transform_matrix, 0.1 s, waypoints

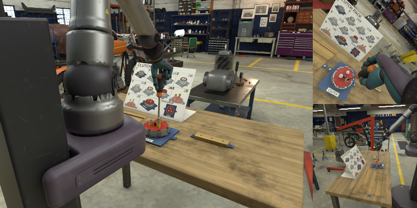R 496 145 240, -1 1 -100, 99 16 0, 24, tips 14 27 124, 24 66 125, 6 66 125, -10 43 56, -22 42 51. Base. Camera -222 -419 489, 73 59 -34, 63 -78 0
matrix: -0.163 0.987 -0.007 0.496 0.987 0.163 0.013 0.145 0.014 -0.005 -1.000 0.240; gripper: 0.024; thumb: 0.014 0.027 0.124; index: 0.024 0.066 0.125; middle: 0.006 0.066 0.125; ring: -0.010 0.043 0.056; little: -0.022 0.042 0.051
base: 0.000 0.000 0.000

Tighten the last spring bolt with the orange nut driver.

matrix: -0.028 1.000 -0.004 0.496 1.000 0.028 -0.002 0.145 -0.002 -0.004 -1.000 0.239; gripper: 0.010; thumb: 0.017 0.043 0.120; index: 0.023 0.060 0.124; middle: 0.006 0.058 0.122; little: -0.021 0.041 0.051
